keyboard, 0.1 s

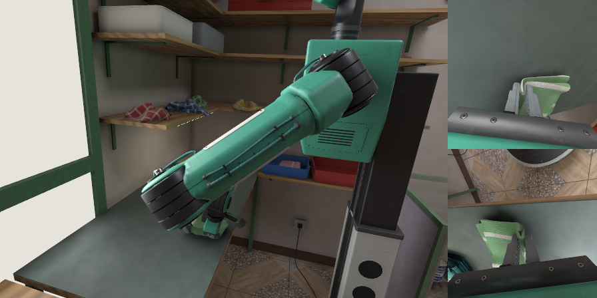R -9 556 790, -4 90 43, -26 41 -87, 10. L -106 558 819, 26 90 34, 25 -40 88, 11. Base. Camera 1387, 1 28 96, 100 -5 0

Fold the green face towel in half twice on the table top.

R> f1 s2 z21 L> f1 s2 z21
